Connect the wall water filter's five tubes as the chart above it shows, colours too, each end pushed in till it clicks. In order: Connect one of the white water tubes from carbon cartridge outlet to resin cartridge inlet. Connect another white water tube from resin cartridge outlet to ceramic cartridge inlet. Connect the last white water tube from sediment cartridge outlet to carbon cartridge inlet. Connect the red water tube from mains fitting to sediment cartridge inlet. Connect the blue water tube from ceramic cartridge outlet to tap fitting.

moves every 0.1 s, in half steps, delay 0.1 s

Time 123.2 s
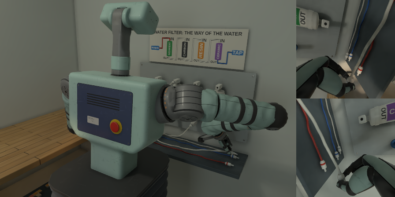C516 R596637501546585476547499588002t513530603i514552605m506538553e606567435 L472640576456585528447501415003t513472604i514450605m506463553e408618522

R463458473501474502500 L501472435497526499500
R475450496499468503500 L517464453497532499500
R484446512499466503500 L528460468496536498500
R488442523500466504500 L536458474498536497500
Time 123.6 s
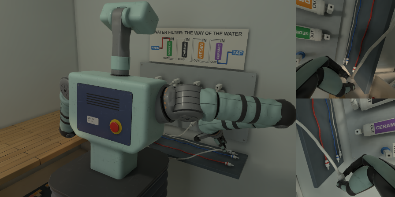C516 R590629497549586485531499595002t513530603i514552605m506538553e607561430 L473635564462586535433500426003t513472604i514450605m506463553e404618520

R490436527502466503500 L541460479498536497500
R491430528501464502500 L544462484498536497500
R491426528502464503500 L543466487498536497500e510476541
R491422528502466503500 L544470488498536497500e510474541
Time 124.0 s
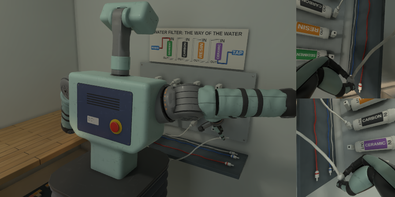C516 R587613504549587500501499600002t513530603i514552605m506538553e608548424 L483626560476587543414501449003t513472604i514450605m506463553e405613529

R491418528502466503500 L545476490496536498500e512474537
R492416530502466503500 L547480494496536498500
R494416529502466503500 L548482495498536497500
R493420527502466503500 L551488496498536497500
